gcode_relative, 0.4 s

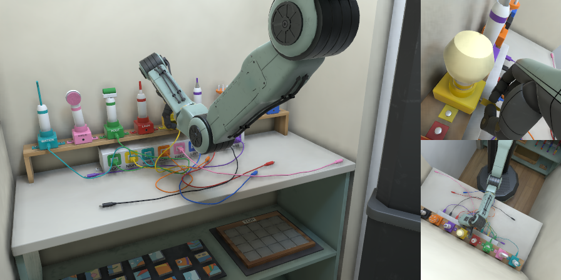R 650 -344 111, 24 2 -97, -57 -81 -16, 0, tips 24 44 128, 25 67 130, 8 54 75, -13 51 68. Base. Camera -127 633 533, 51 -79 -35, -84 -54 -2

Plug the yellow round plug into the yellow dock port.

G91 G1 X2.9 Y-1.8 Z1.4 A-0.1 B-0.1 C-0.6 S0.3
